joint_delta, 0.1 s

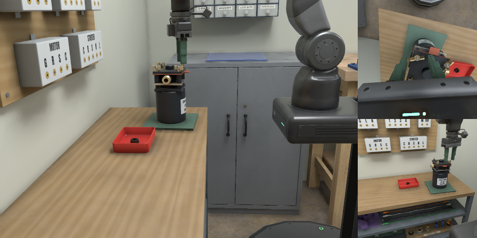R joints -3 25 93 0 62 -11, 493 -43 212, 0 0 -100, -24 97 0, 44. Torso joints 459. Camera 439 1136 370, 6 -95 -30, -100 -5 -3

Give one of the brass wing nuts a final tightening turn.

R494501489500510469500
